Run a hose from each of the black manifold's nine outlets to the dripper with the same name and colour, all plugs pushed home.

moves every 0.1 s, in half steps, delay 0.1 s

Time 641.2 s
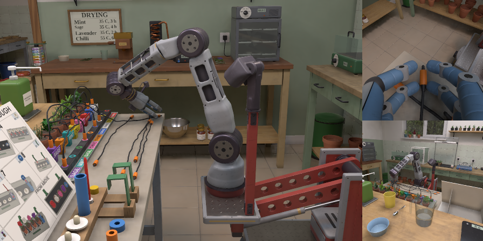C518 R470621652562564545559500419013t518485646i518514646m482513646r482487646e512537601

Rr500498501
Rm500502501
hold
Rt500492500i500508500m500489497r500509498
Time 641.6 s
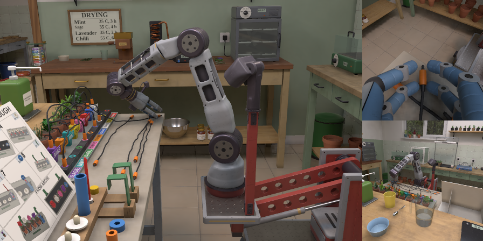C518 R470621652562564545559500419013t518485646i518514646m482513646r482487646e512537601

Rm500480490r500520490
hold
Rm500487493r499513493
R500502500r499512494
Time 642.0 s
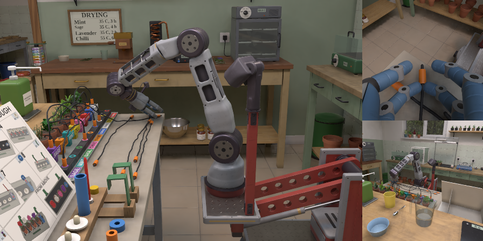C518 R470622652562564545559500419029t518477647i518522646m482508644r482491644e512537601

Rr498512495
Rm500488494r498512495
Rr498511495
Rr498511495
Rr498510495
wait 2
R498484499
R496466498499500502500
R490440497497504514500
R485426494492510528500
